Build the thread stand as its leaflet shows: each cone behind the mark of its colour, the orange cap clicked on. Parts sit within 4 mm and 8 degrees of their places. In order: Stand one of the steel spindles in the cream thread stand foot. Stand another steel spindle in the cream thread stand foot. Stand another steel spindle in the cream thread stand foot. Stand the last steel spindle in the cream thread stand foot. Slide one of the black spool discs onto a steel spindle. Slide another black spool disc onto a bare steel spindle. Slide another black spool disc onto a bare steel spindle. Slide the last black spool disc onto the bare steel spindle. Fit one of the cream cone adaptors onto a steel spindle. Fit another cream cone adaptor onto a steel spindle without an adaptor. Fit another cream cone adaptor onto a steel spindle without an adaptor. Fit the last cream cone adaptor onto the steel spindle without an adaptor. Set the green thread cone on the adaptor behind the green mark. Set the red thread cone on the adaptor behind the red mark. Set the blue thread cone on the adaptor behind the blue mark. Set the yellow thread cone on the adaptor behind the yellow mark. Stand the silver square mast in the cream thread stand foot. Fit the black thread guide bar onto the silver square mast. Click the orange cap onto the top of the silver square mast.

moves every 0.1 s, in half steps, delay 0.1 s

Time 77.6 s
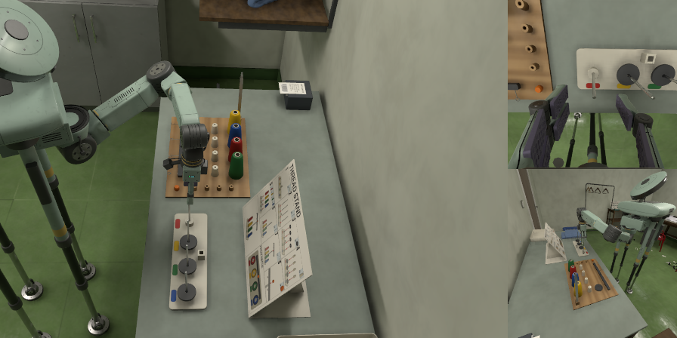C549 R471800493495600499507499400063e440757575

R497516617502498500500
R496522613
R496526615502498500500
R496530613e421518565
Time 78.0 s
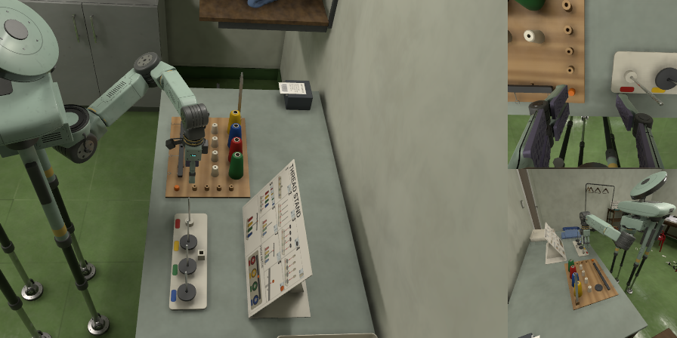C549 R470805517496600499508500400063e425763592

R496532613502498500500e410500558
R496532611502498498500e415508549
R498530609e424524544
R498534613e426528540
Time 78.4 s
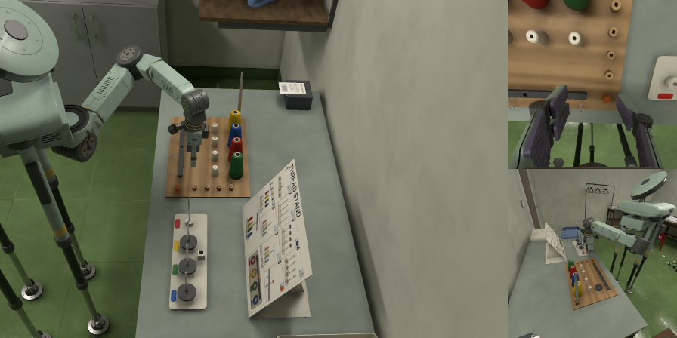C549 R469812543497600499509500400063e408766603

R496534613500498500500e419504531
R496532609502496498500e420500525
R496530613e434512519
R496532613502498498500e440526519
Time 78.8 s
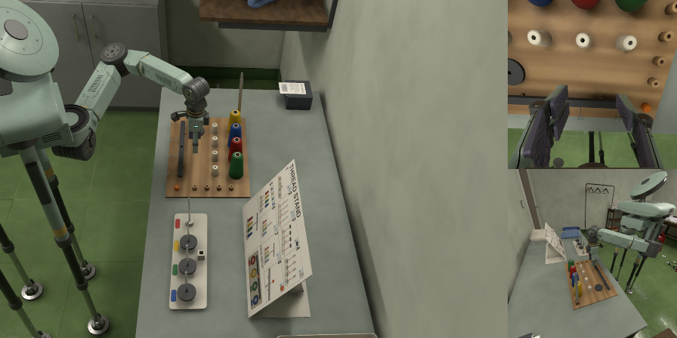C549 R469818564498600500511500401063e392768609

R498532611
R496532613502498498500
R496530607
R496528595
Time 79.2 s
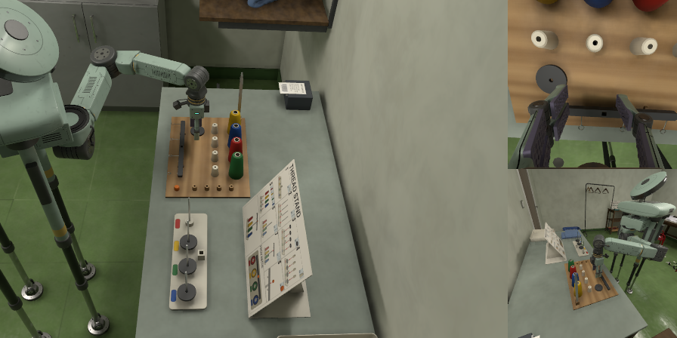C549 R468826590499600499512500401063e382774611

R499524583502498498500
R500516558
R500510536
R500504516
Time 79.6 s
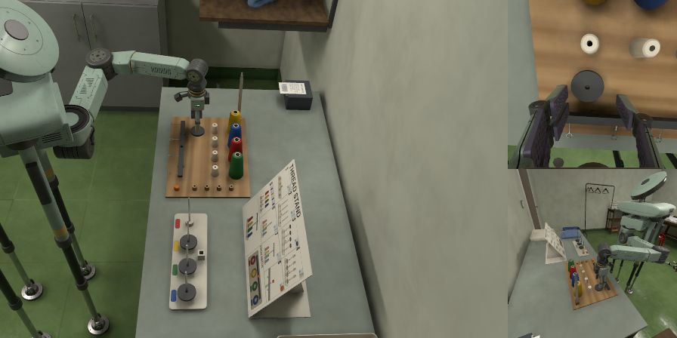C549 R467829600500600500513500401063e378777612

hold
R500500500
hold
R500502500
R502518500
R502534500
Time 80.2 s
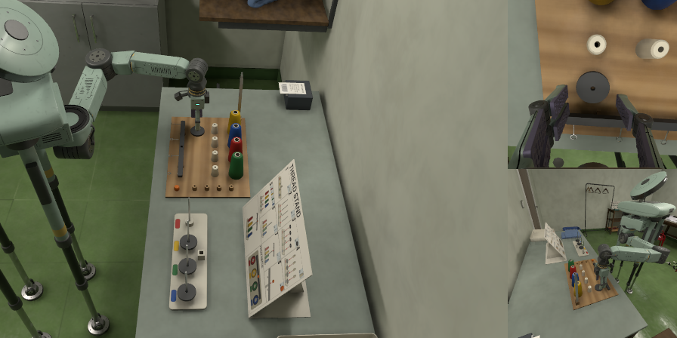C549 R467829601500600500513500401063e378778612

R502546500
R500544500
R500536498
R500520500
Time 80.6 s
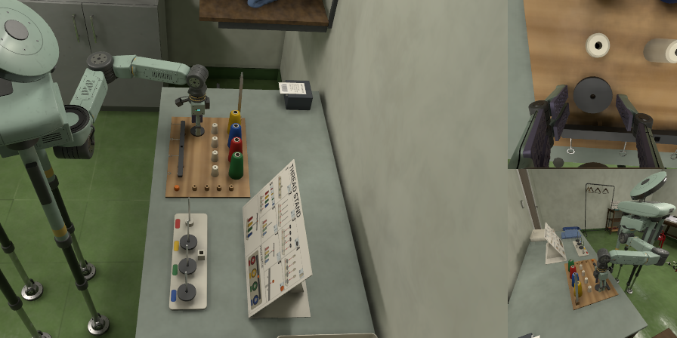C549 R468838601500600500513500401063e378782613

R500510500
hold
hold
R500500500500500500485
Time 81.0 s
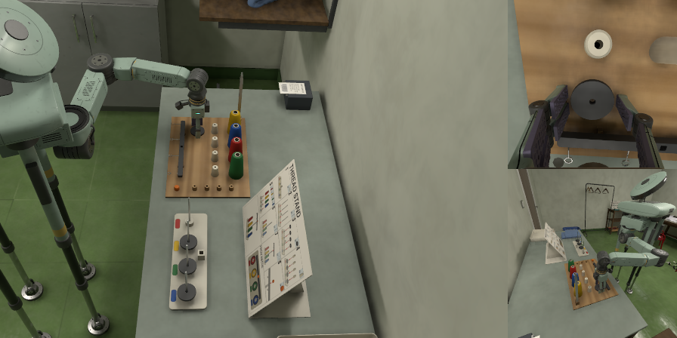C549 R468840601500600500513500401063e378783613

hold
hold
hold
hold
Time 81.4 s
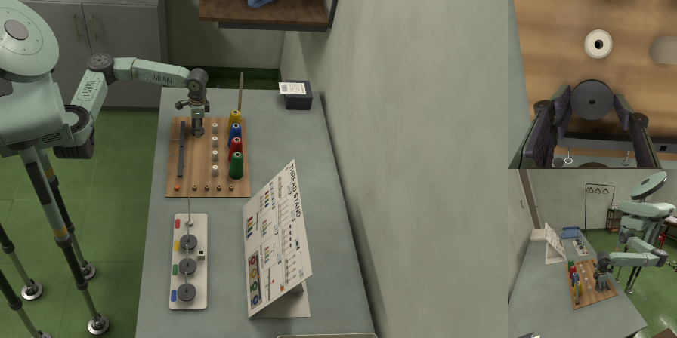C549 R468840601500600500513500401056e378783613

R500500500500500500491
hold
hold
R500480498
R501462492
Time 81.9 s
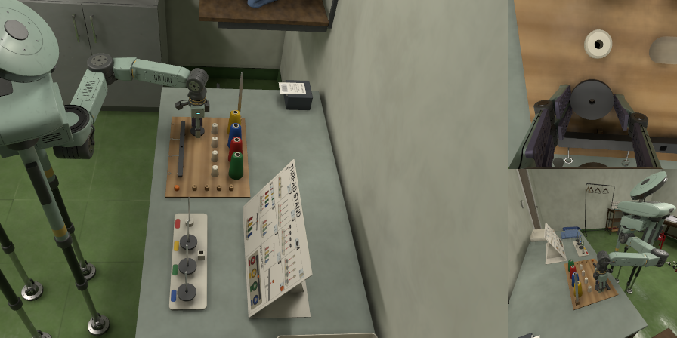C549 R468838601500600500513500401056e378782613

R503446470
R504444443500502500500
R507450415
R507460401
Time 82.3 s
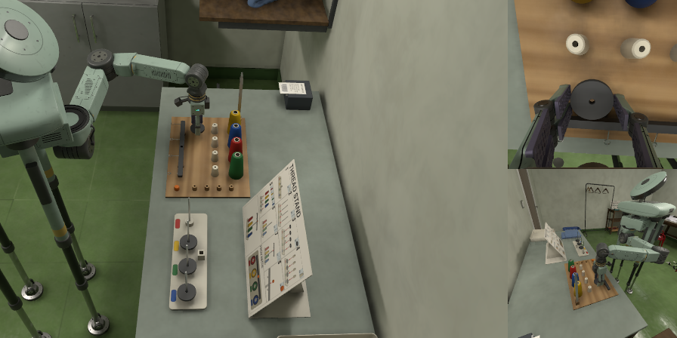C549 R468828590500600501512500401056e381776612

R509466394498502500500
R509468394
R508466392498502500500
R509468396
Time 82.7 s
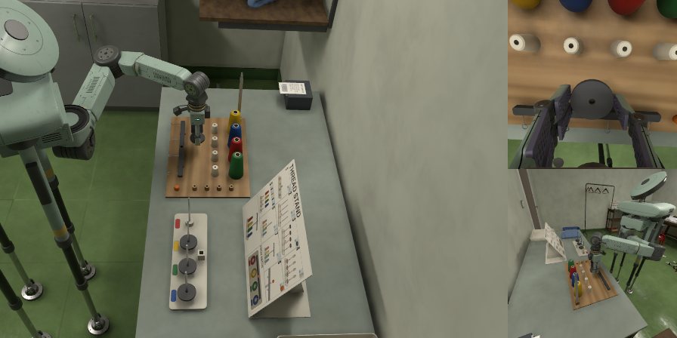C549 R470821568500600500511500401056e390770609

R508466392500502500500
R509468394
R508466392498504500500
R509466394
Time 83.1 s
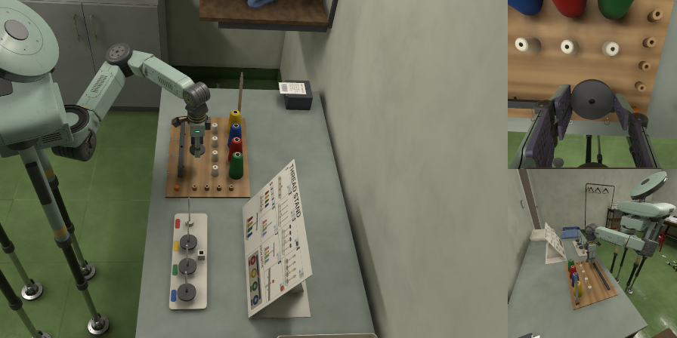C549 R472814545500600501509501400056e404764604

R509466394498502500500
R509466394498502500500
R509468394
R508468392500502500500
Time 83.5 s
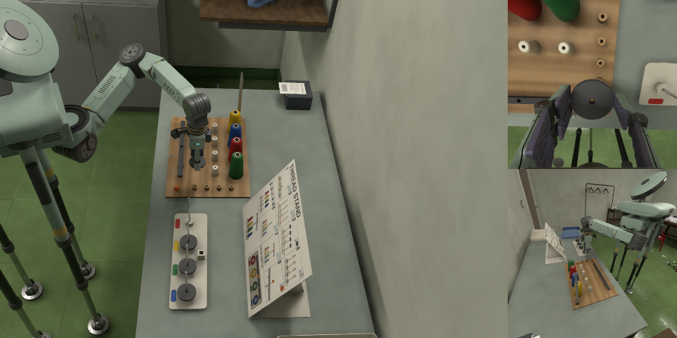C549 R474807523500600500508500400056e419757594

R509468394500502500500e563462435
R507472397e566482437
R506480405498502498500e568508440
R507492421
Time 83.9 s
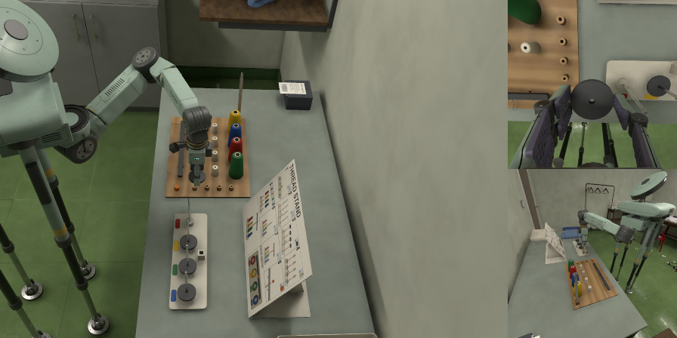C549 R475801502500600501507501400056e433753580

R506498443498502500500
R502498466
R500500484
hold
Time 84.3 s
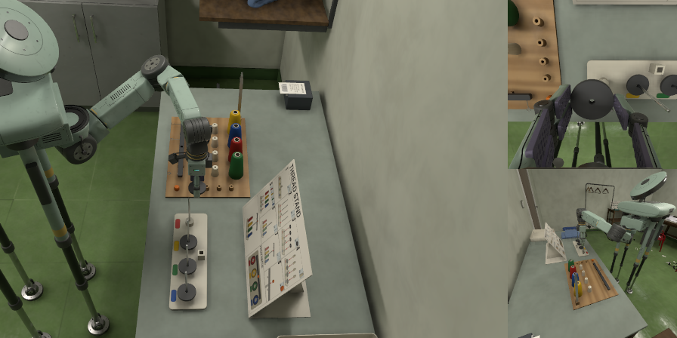C549 R476801493500600500506500400056e438753574

hold
hold
R491500489
R482502478
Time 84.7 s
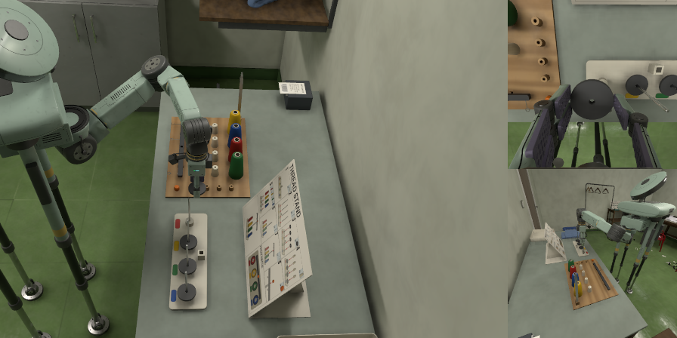C549 R475801492500600500506500400056e438753574

R474502469
R474502469
R481504476
R488508485
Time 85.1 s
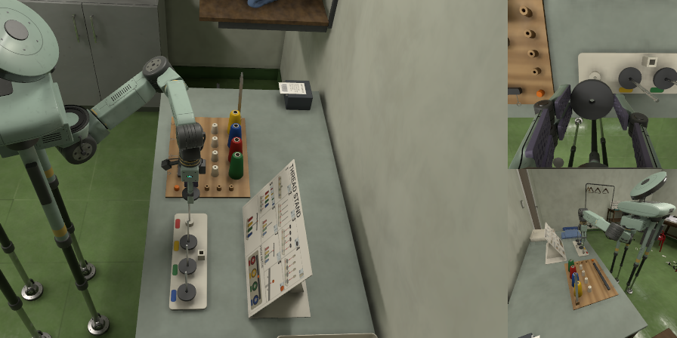C549 R470801486500600500506500400056e440752571

R496510496
R498512500
R500512500
R500510500
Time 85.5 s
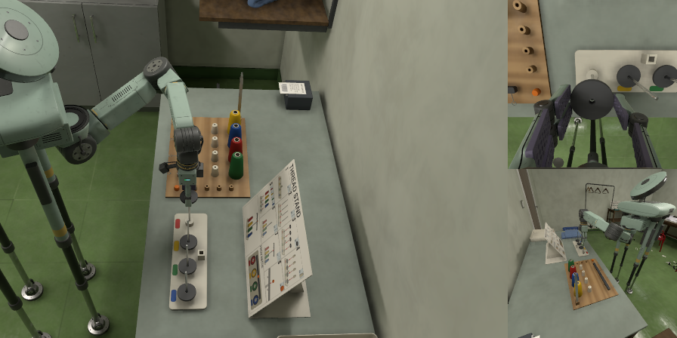C549 R470804486500600500506500400056e441753571

R500506500
hold
hold
hold
R500508500500500500508
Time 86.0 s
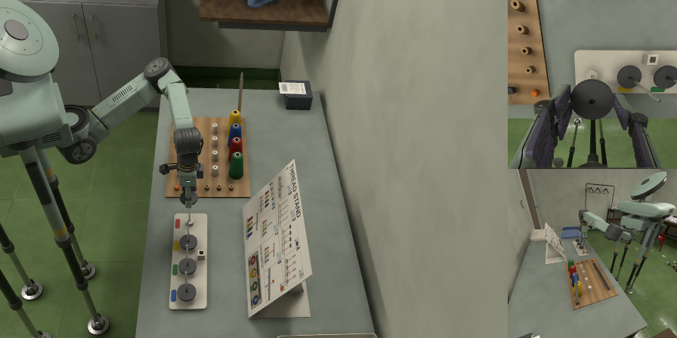C549 R470805486500600500506500400056e441753571

R500518500
R500524500
R500528500500500504500
R502538500499500512500
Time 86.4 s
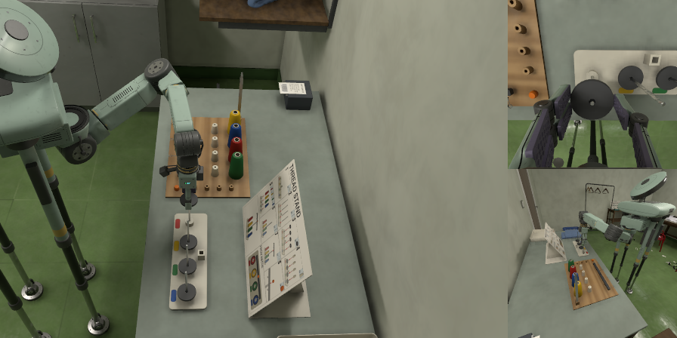C549 R470808486500600500506500400056e442755571

R504550500498500522500
R504560500497500530500
R504564500498500534500
R504564502499500530500
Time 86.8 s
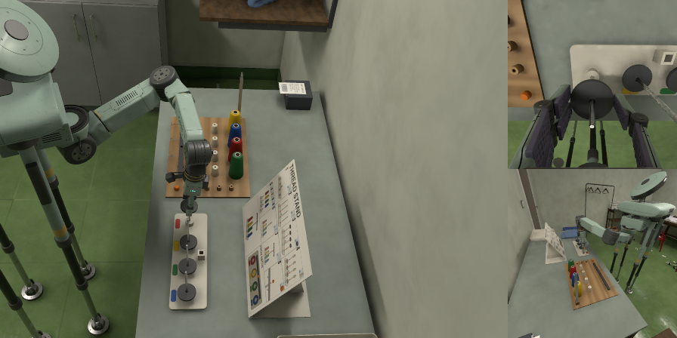C549 R470819486482598499506500400056e447765569

R502562500498500522500
R500554500499500512500
R500546500
R500532500
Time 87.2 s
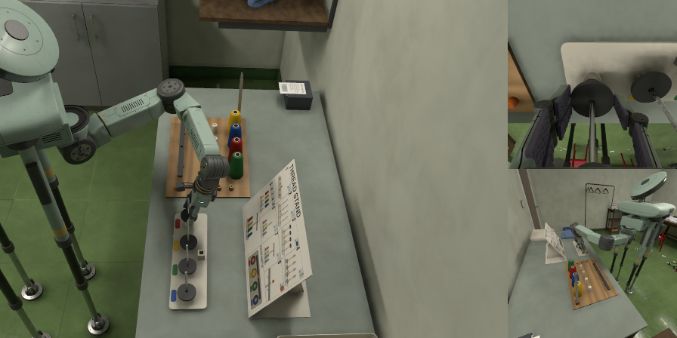C549 R471832486468595498506500400056e450774568

R500520500
hold
hold
hold
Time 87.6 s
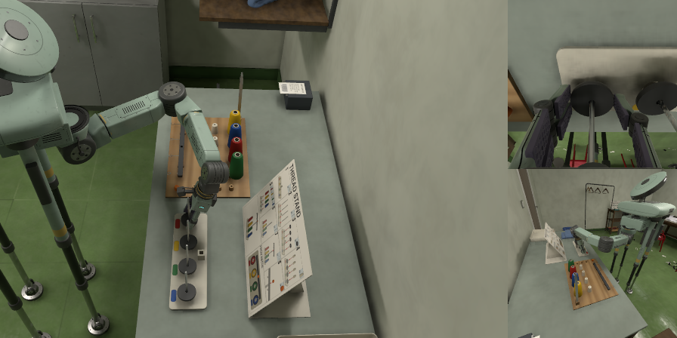C549 R471835486468595498506500400056e450775568

R500500500500500500512
hold
hold
hold
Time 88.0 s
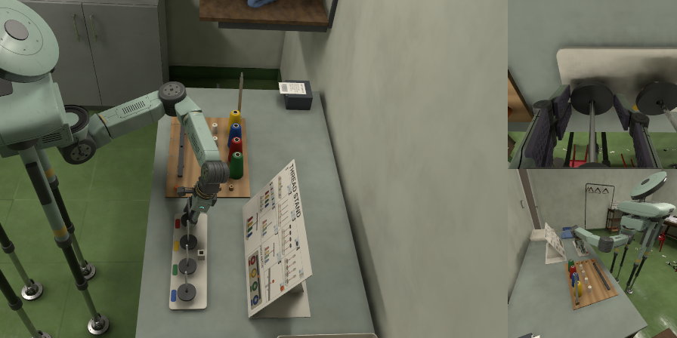C549 R471835486468595498506500400064e450775568

hold
hold
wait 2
R500482500
R500462500
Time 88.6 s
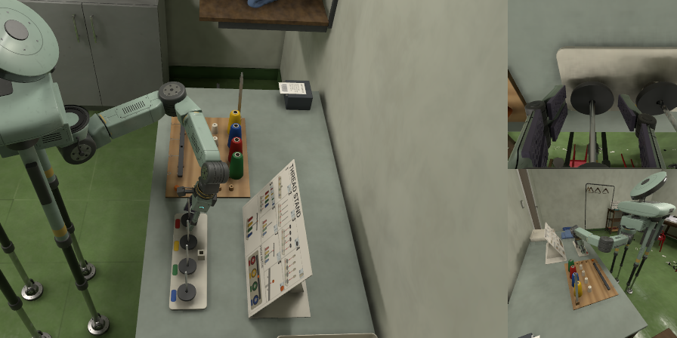C549 R471835486468595498506500400068e450775568

R500438500500500496500e492460499
R500422500501500490500
R500406500502500480500
R498402502501500474473
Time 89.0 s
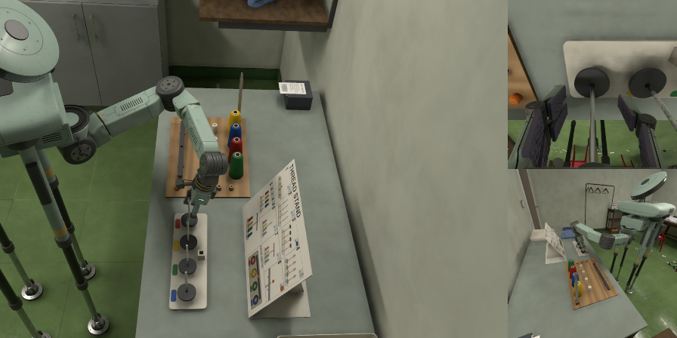C549 R471821486473596498506500400069e447764569

R501406510501500472500
R507420523501500476500
R515446549502500484500
R522474576501500492500
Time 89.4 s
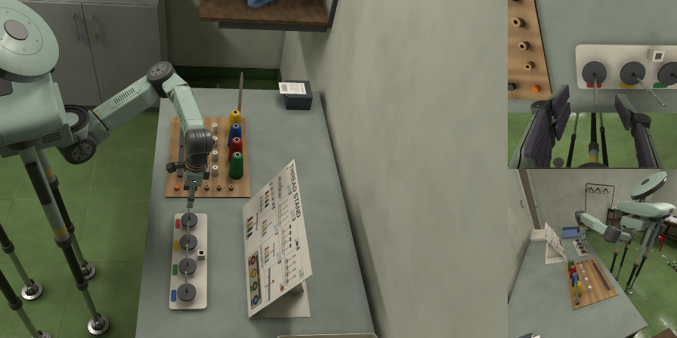C549 R472803489492600499506500400053e440754573

R528502593
R530522595500500498500e460522557
R530538595e460526555
R528546592502500496500
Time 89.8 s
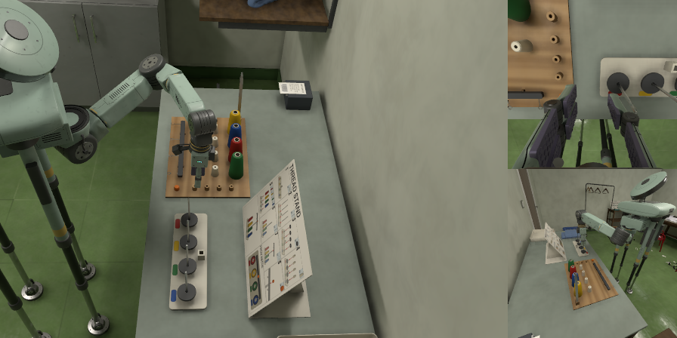C549 R478805511495600499506499400041e431759585

R526550590
R528552592502500496500
R528550590502500496500
R528548588502500496500
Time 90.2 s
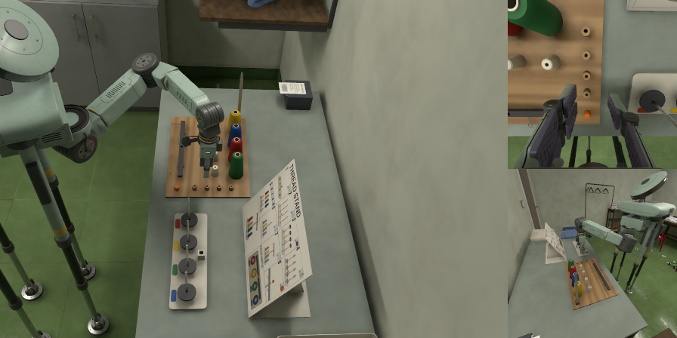C549 R483814527497600499506499400042e423767595

R522542576
R519534560502500498500
R515526545
R509516527500500498500
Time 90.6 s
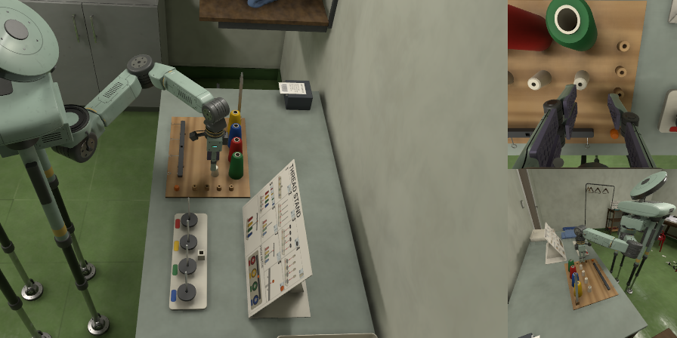C549 R488822542499600500506500400042e419772599

R503506514
hold
R500500500
hold
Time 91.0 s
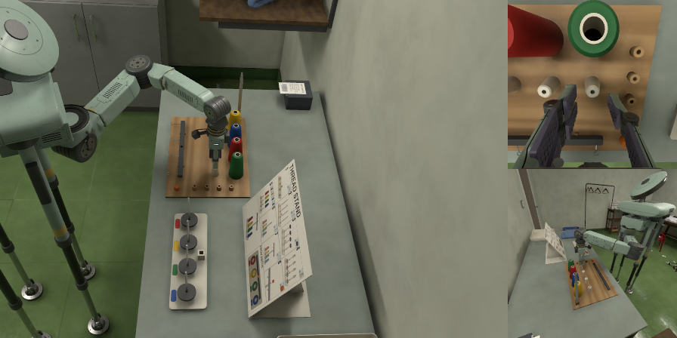C549 R488824544500600499506499400042e418772600

R500504500502500500496
R500518500
R500534498500500500500
R500546498
R500546500
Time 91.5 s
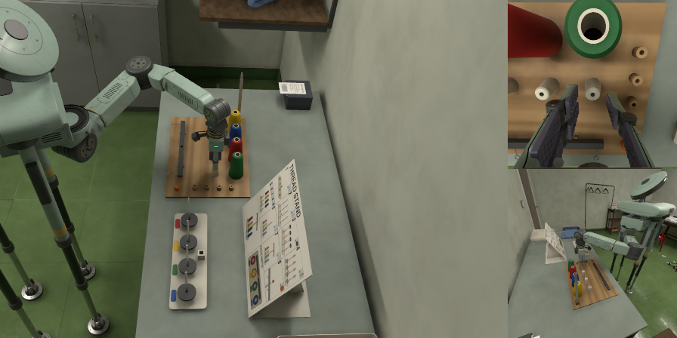C549 R488829544499600500506500400038e418775600

R500534500
R500520500
hold
hold
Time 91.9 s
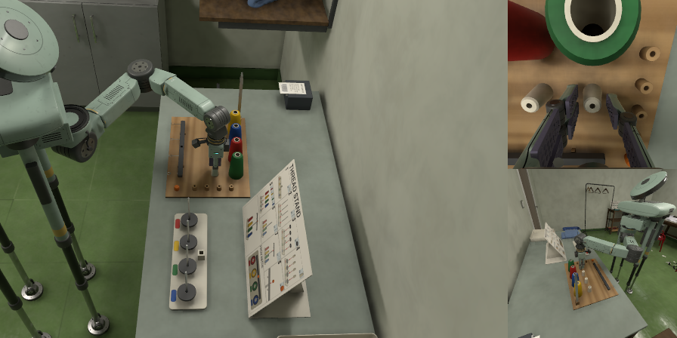C549 R488835544499600500506500400038e418778600

hold
R500500500500500500478
hold
hold
hold
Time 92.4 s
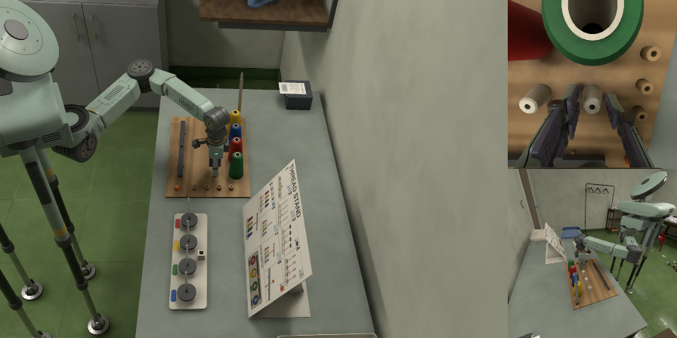C549 R488835544500600500506500400025e418778600

hold
hold
hold
R500500500500500500492
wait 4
R500482500
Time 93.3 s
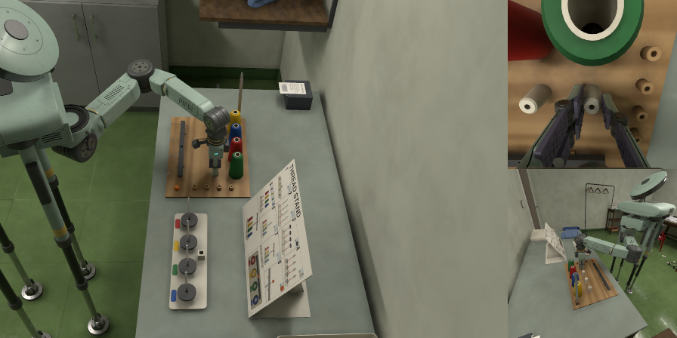C549 R488835544500600500506500400023e418778600

R499462494
R499440476
R497428456
R495424434
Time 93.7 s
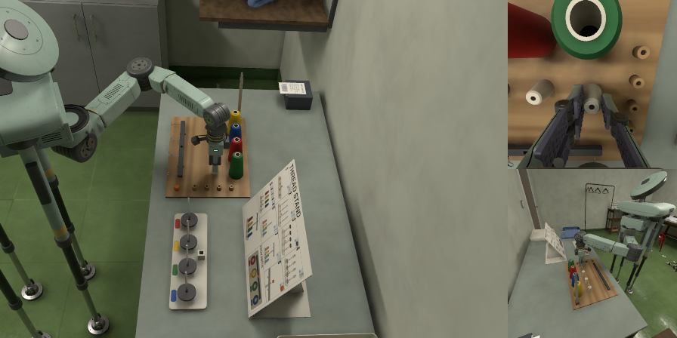C549 R488826541500600500506500400023e420772598

R493430420
R492434412
R492434412
R492434412
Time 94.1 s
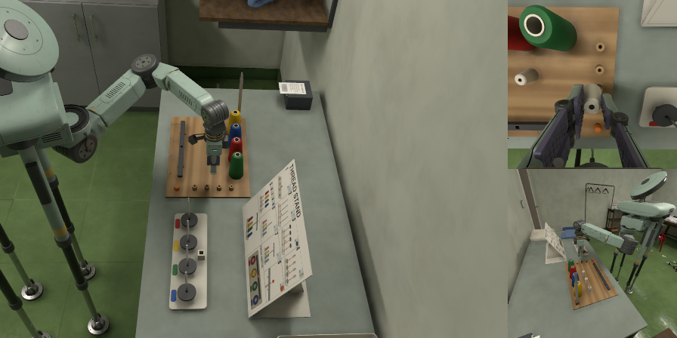C549 R487811525500600500506500400023e428763590

R492436410
R492444406
R494454404
R493468398
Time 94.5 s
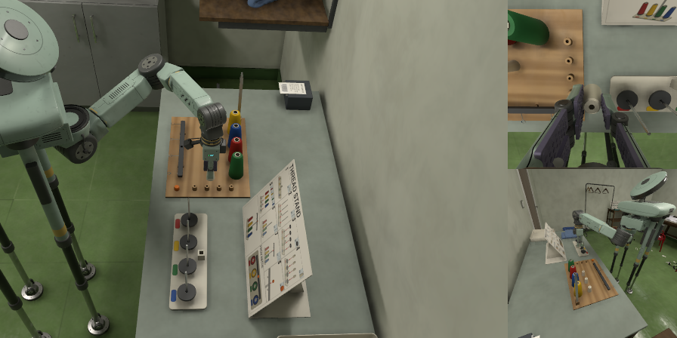C549 R485799506499600500506500400023e437755577

R491480394
R490492392
R490498392
R490500392
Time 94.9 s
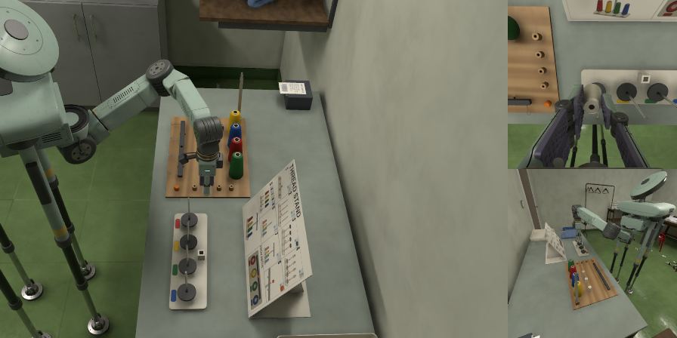C549 R483795484499600501506501400023e446751561

R490500390e531486414
R492500390
R492500392
R490502390
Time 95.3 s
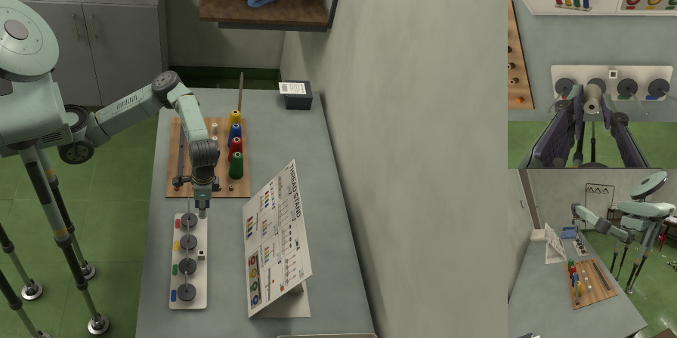C549 R481795461499600501506501400023e452749542

R490502392
R490500392
R493500396
R494502408
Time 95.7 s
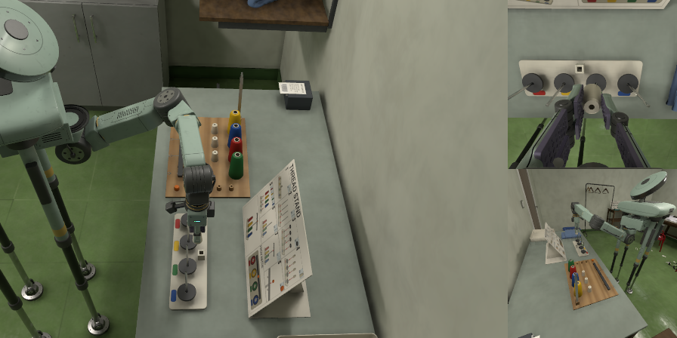C549 R479795438499600501506501400023e455750520

R494502426
R496500446498500498500
R498500466
R500500484
